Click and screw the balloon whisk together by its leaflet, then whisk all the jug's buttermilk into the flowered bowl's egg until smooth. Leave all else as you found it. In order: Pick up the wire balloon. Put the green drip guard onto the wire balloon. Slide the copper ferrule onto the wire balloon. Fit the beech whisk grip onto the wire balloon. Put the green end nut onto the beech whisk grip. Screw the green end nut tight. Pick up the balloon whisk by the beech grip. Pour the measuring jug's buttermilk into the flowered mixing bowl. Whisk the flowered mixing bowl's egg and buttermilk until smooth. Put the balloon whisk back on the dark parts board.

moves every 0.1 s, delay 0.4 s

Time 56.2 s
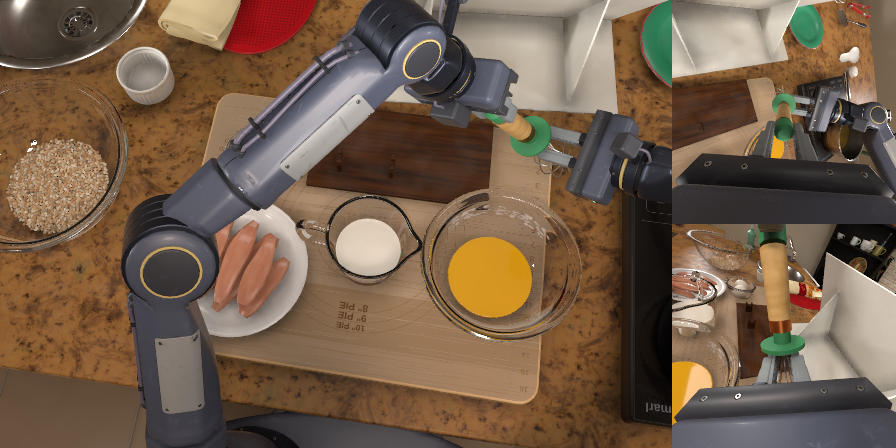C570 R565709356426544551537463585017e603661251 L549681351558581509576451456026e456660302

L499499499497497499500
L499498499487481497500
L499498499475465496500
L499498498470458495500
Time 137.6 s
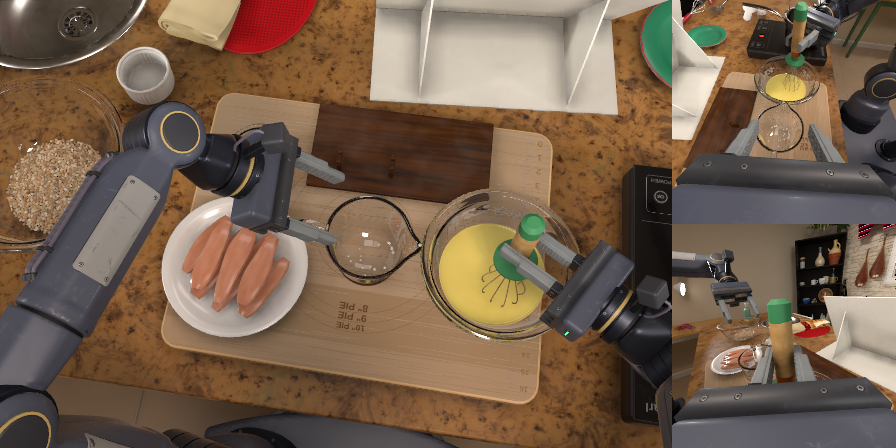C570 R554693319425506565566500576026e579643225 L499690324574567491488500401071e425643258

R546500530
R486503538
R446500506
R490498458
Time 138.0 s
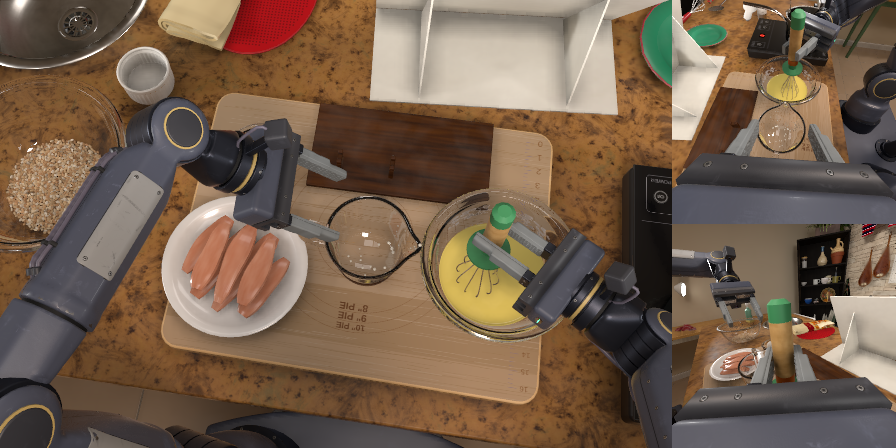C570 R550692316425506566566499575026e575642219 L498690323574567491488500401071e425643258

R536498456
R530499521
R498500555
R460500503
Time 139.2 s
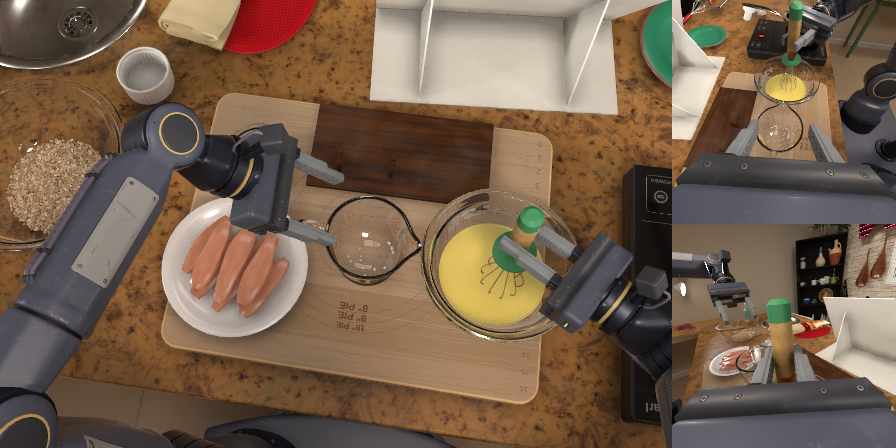C570 R558693319424506565565500576026e578643223 L499691324574567491488500401071e425643258

R498499501
R471499517
R441499533
R461499495
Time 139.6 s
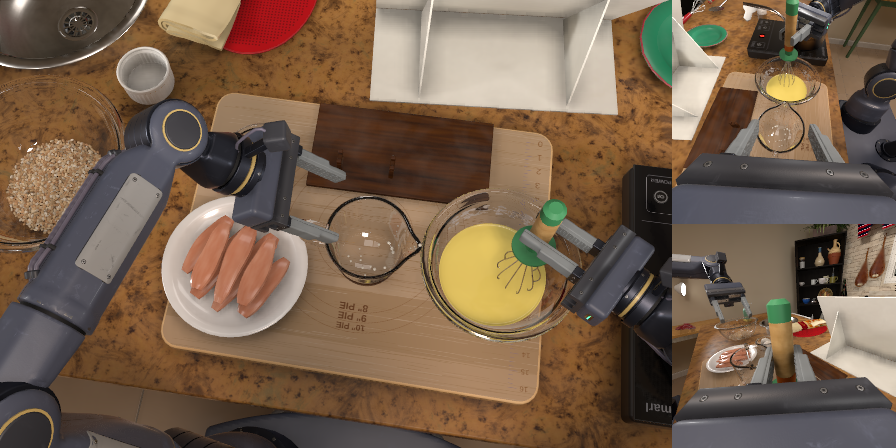C570 R559693319424506565565500576026e578643223 L499691324574567491488500401071e425643258

R507499441e469495454
R533498467e488497483
R532499543
R495501547
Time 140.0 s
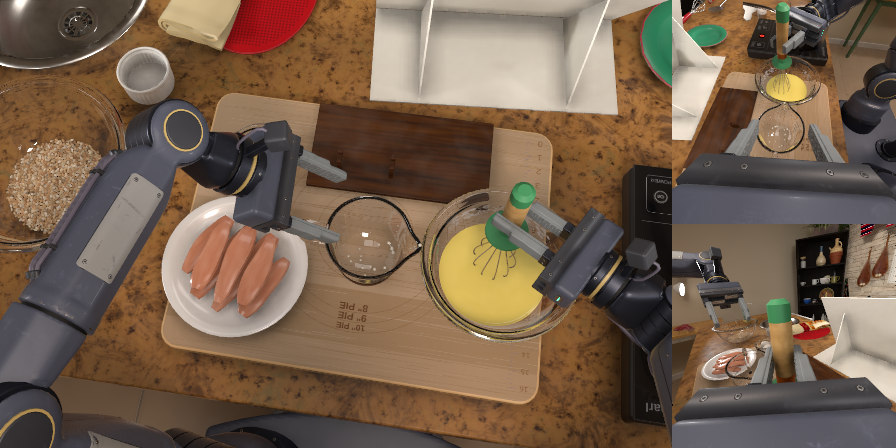C570 R544694325424507565565500576026e578643224 L499691325574567491488500401071e425643258

R446500492
R471497459
R546498468
R544501510
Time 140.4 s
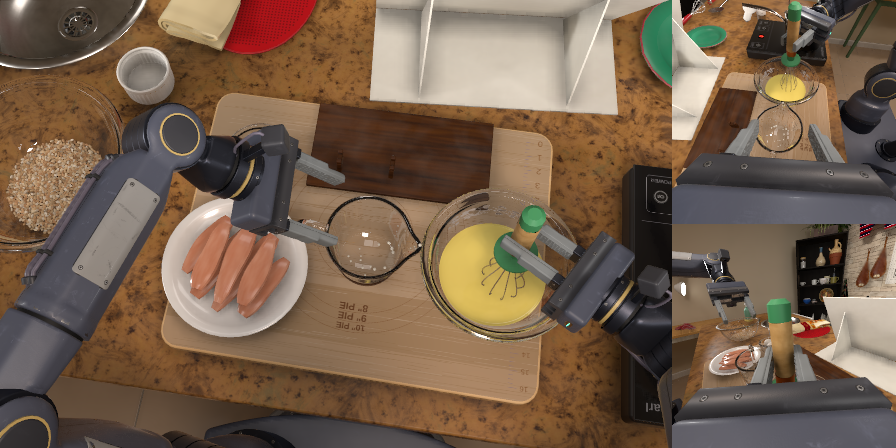C570 R552694327423507564564501577026e580644228 L499691325574567491488500401071e425643258

R486502551
R459499518
R479498446
R518497455
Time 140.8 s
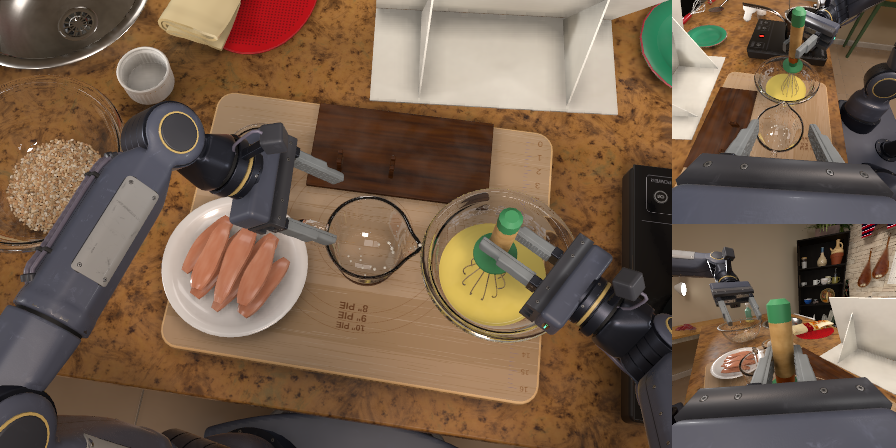C570 R555693319424506565565500576026e577643223 L499691324574567491488500401071e425643258

R545498524
R512502546
R446501511
R462497471
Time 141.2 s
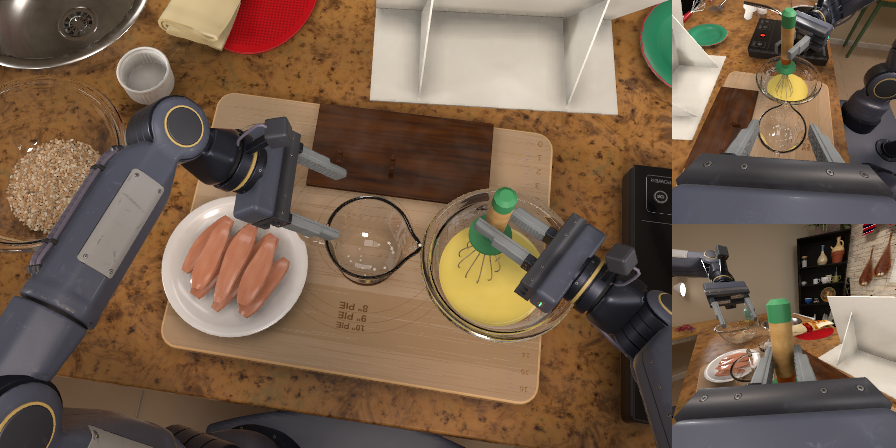C570 R546693314425506566566500575026e573642216 L499691324574567491488500401071e425643258

R532498452
R545500493
R503501553
R468500536
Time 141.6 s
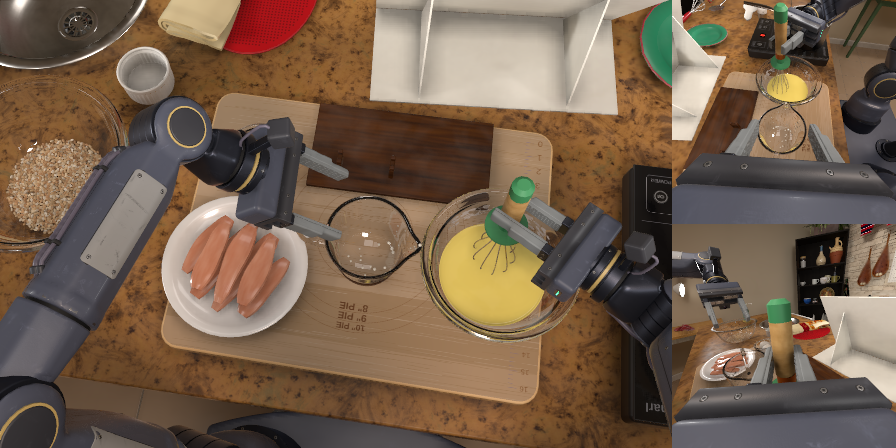C570 R541693324424506564564500577026e576643220 L499691325574567491488500401071e425643258

R464498461
R494497444
R546498495
R539501536
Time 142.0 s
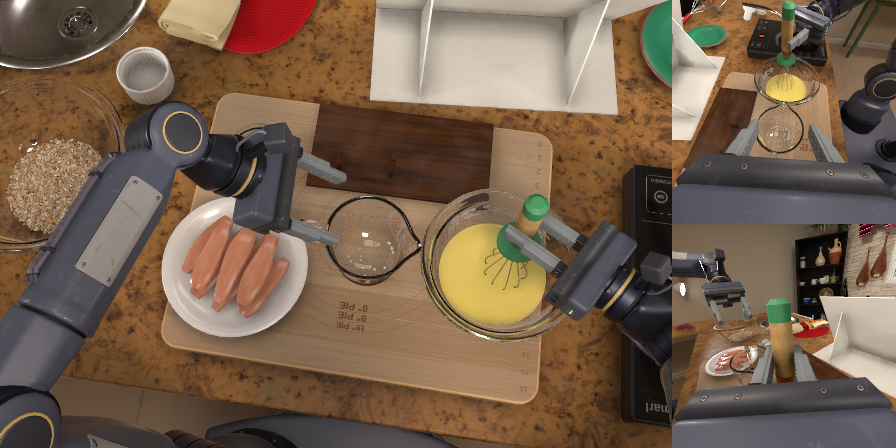C570 R550694329423506564564500577026e580644228 L499691325574567491488500401071e425643258

R468502535
R448499498
R503499449
R540498466
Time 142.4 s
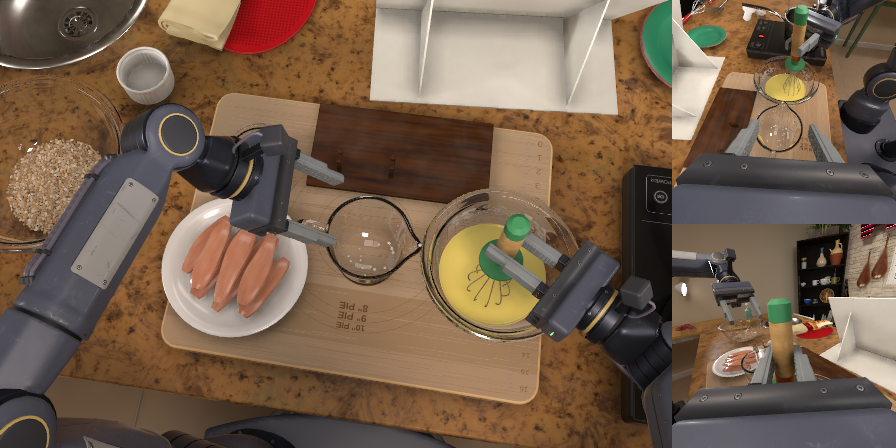C570 R555693320425506565566500575026e579643225 L498690324574567491488500401071e425643258

R524499538
R490501551
R455500488
R475497453
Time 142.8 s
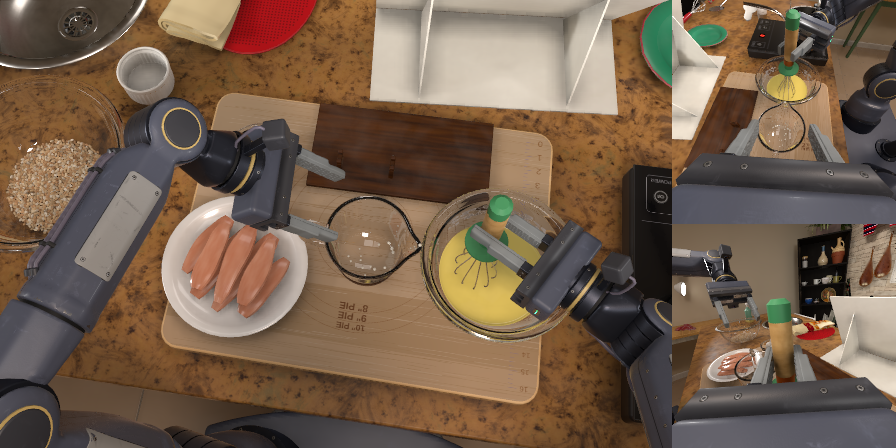C570 R550693314425506566566500575026e574642217 L498691324574567491488500401071e425643258

R539497476
R547500519
R482503544
R452500515
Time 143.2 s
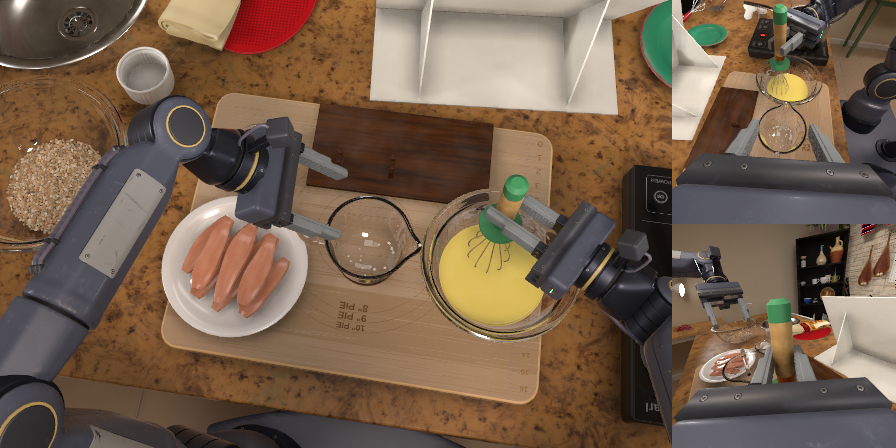C570 R543693320424506565565500576026e575643217 L499691325574567491488499401071e425643258

R488499452
R527498454
R535498523
R510501554
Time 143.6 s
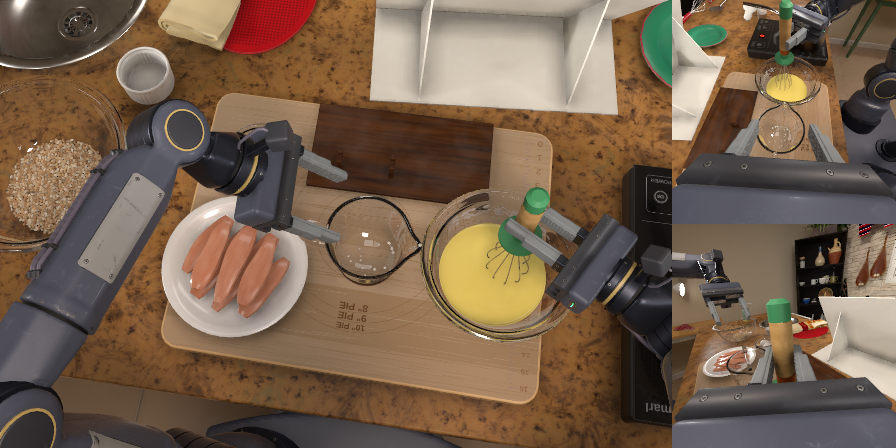C570 R546694327423506564564500577026e579643225 L499691325574567491488500401071e425643258

R458501512
R458498466
R525497462
R553499496
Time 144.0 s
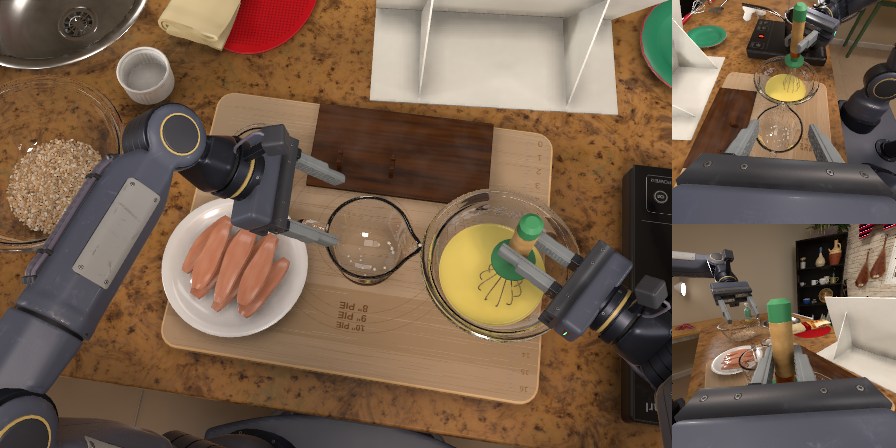C570 R553694326424506564564500576026e580643227 L499691325574567491488500401071e425643258

R505502542
R462501537
R470499469
R505498445
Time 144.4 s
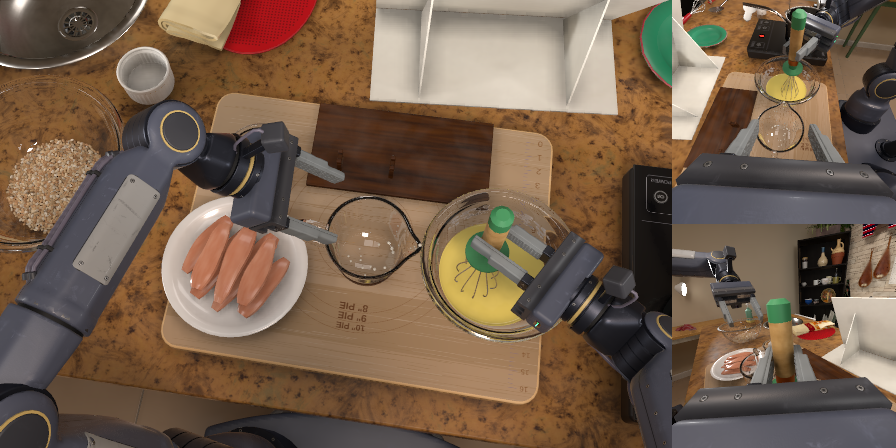C570 R555693317425506566566500575026e576643220 L499690324574567491488500401071e425643258

R540497502
R529500545
R465503525
R449499484
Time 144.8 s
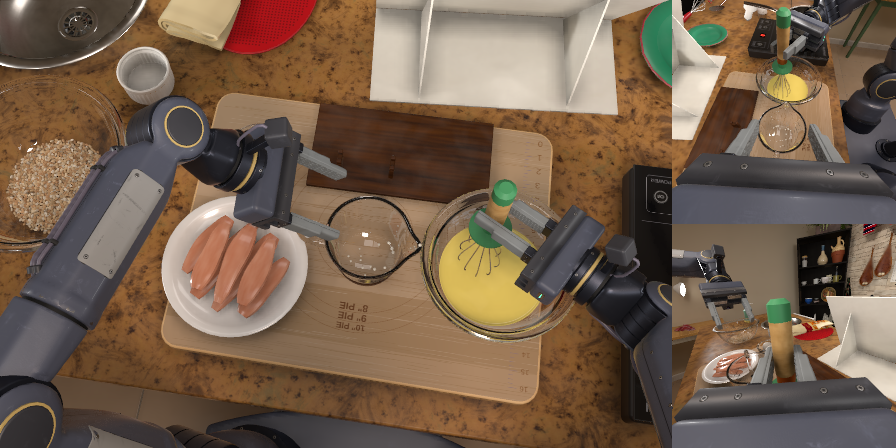C570 R545693316425506566566500575026e574643215 L499691325574567491488500401071e425643258

R512498455
R548498476
R518500537
R477501549
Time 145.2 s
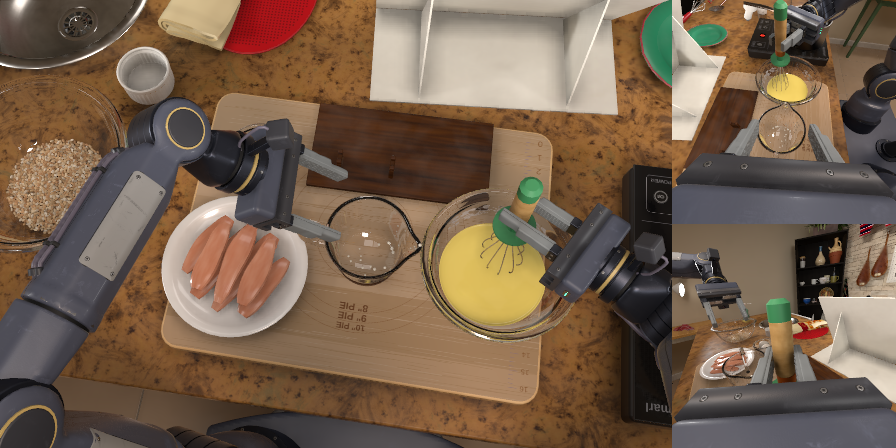C570 R542694323424506565565500576026e577643222 L499691325574567491488500401071e425643258

R462500483
R484498444
R534497483
R546499531
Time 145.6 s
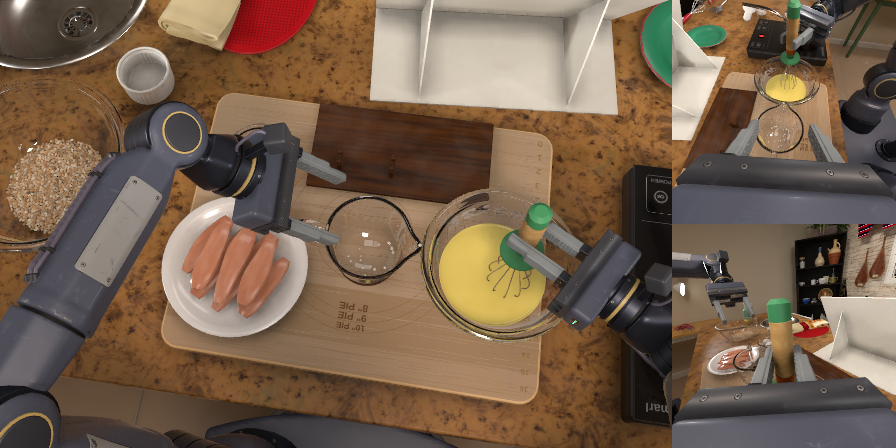C570 R551693327424506564564500576026e580643228 L499691324574567491488500401071e425643258

R485502538
R446500507
R489499459
R536498456
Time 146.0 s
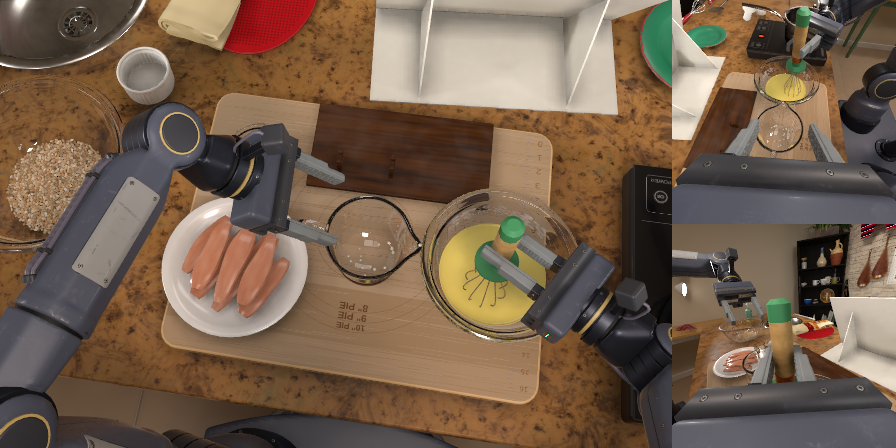C570 R554693319425506566566500575026e578643224 L498690323574567491488500401071e425643258

R531499521
R497501556
R460501504
R464498455
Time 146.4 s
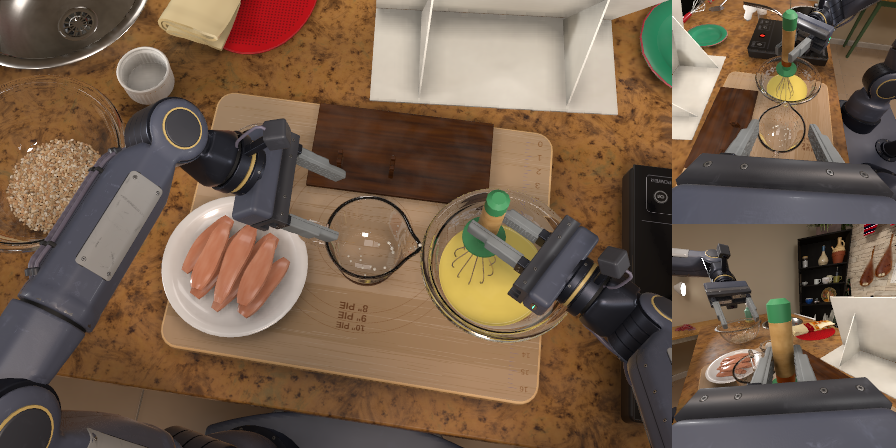C570 R548693315425506566566500575026e575643216 L498691324574567491488500401071e425643258

R520497471
R558500505
R544503513
hold
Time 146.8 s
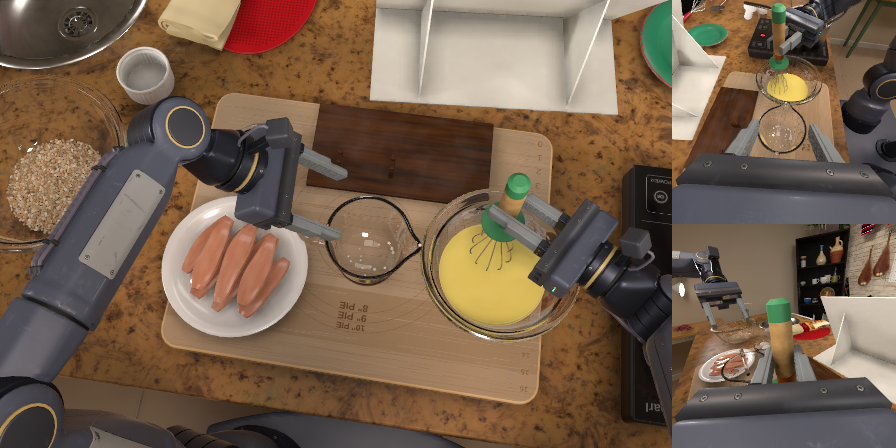C570 R544693321424506565565500576026e576643217 L499691325574567491488499401071e425643258

hold
hold
hold
R466499522
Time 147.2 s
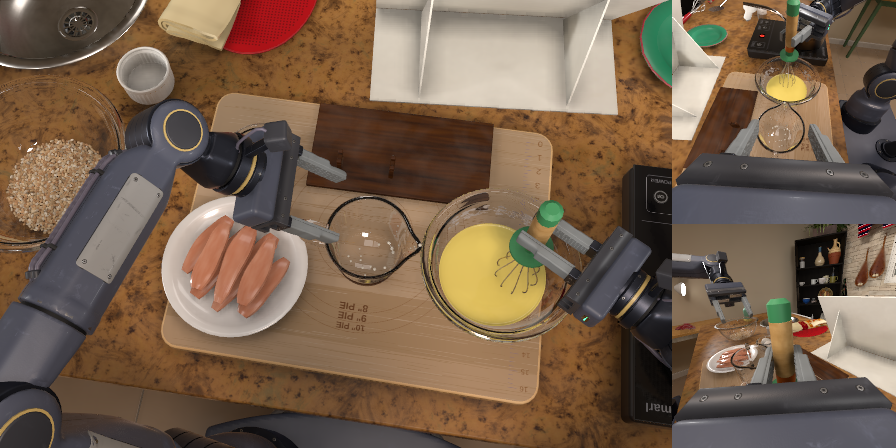C570 R559694320424506565565500576026e578643223 L499691325574567491488500401071e425643258

R439499532
R466500485
R515499440
R534497483
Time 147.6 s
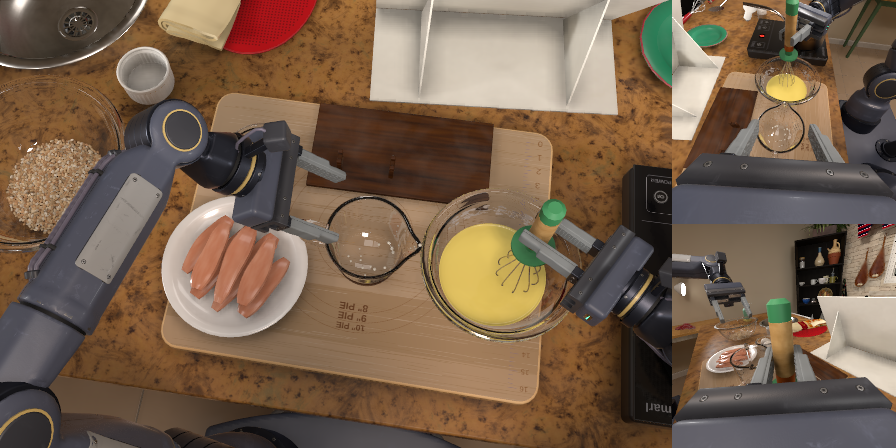C570 R557693321425506566566500575026e579643225 L499691324574567491488500401071e425643258

R528499550
R485502539
R444500481
R486497458
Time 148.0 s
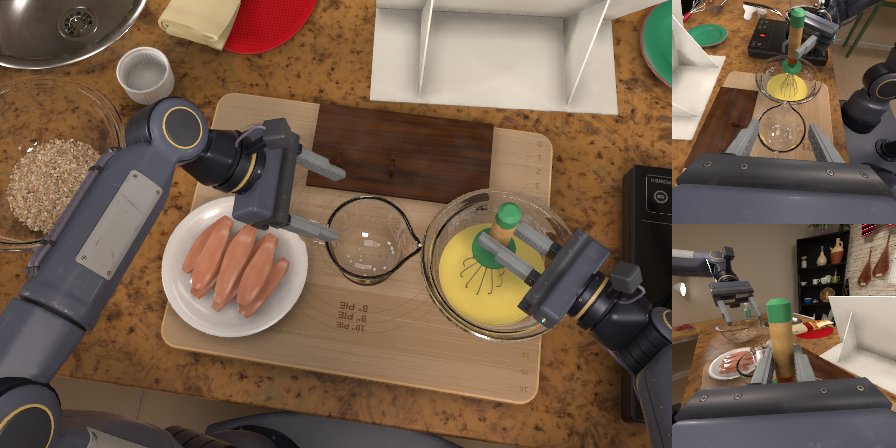C570 R550693313425506566566500575026e576643218 L499690324574567491488500401071e425643258

R553498473
R536500519
R474501552
R459500509
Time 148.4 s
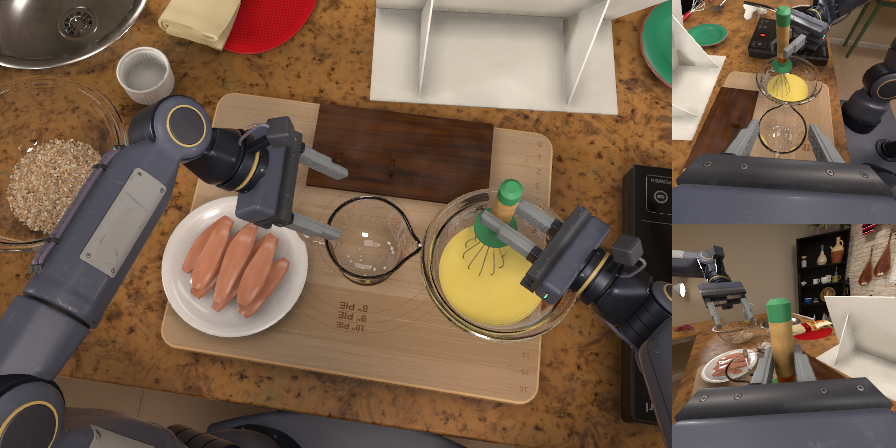C570 R541693320424506565565500576026e576643218 L499691325574567491488500401071e425643258

R485499441
R522497460
R546498531
R507502546
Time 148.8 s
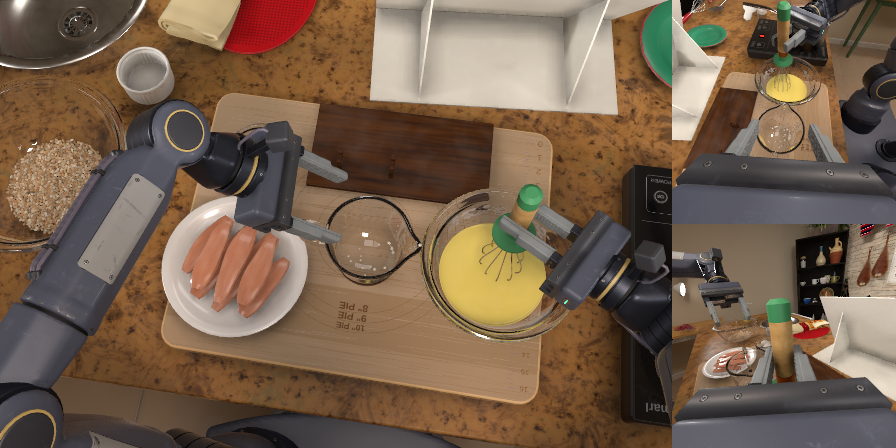C570 R546694329423507564564500577026e579643226 L499691325574567491488500401071e425643258

R443501508
R468497468
R537498453
R543499498
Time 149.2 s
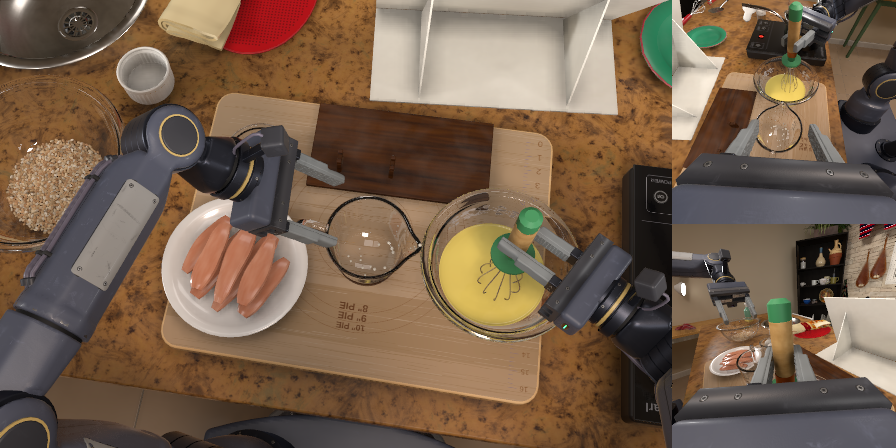C570 R556693325424507565565500576026e580643227 L499691324574567491488500401071e425643258

R496500557
R466500531
R463499457
R501497449
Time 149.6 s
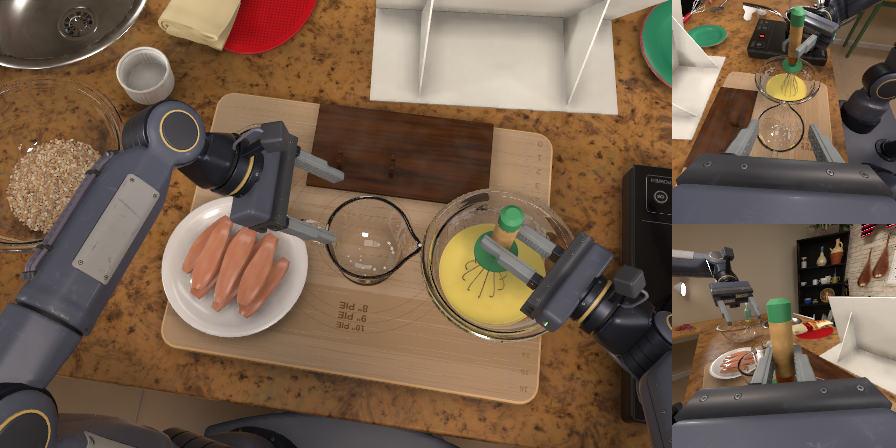C570 R554693317425506566566500575026e577643220 L499690324574567491488500401071e425643258

R551498503
R532501539
R461503534
R452499493
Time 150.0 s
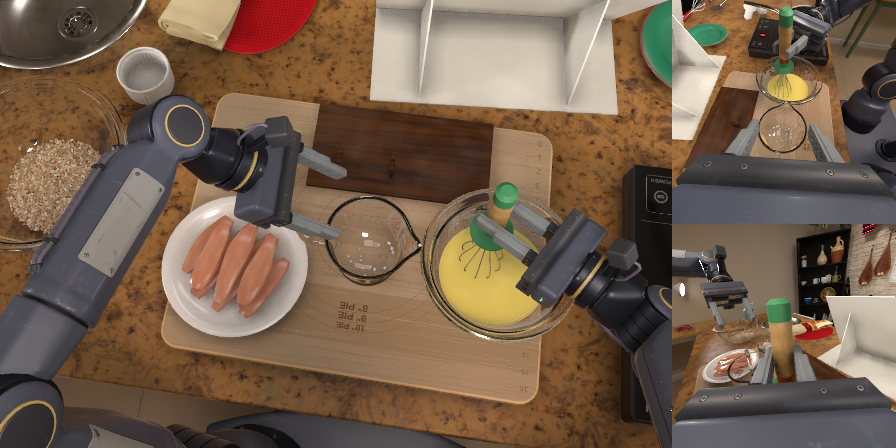C570 R543693316425506565566500576026e575643215 L499691325574567491488500401071e425643258

R509498447
R541498471
R523500543
R485501548
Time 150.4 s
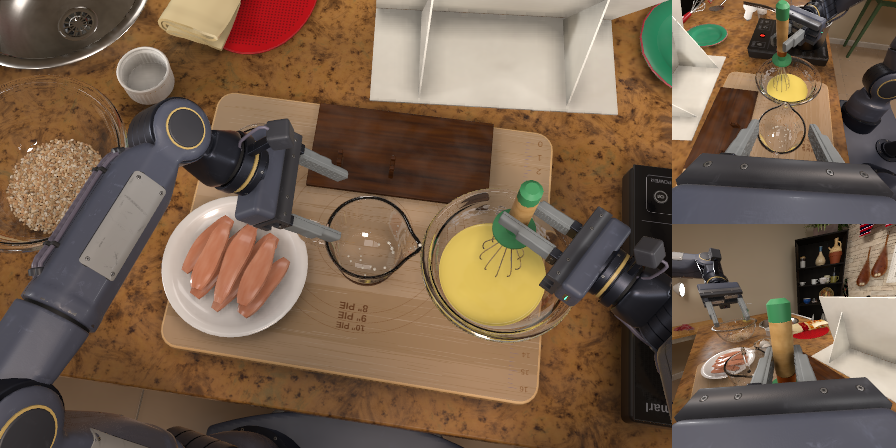C570 R543694326424506564564500577026e578643223 L499691325574567491488500401071e425643258

R451500482
R480497453
R548498482
R543501523
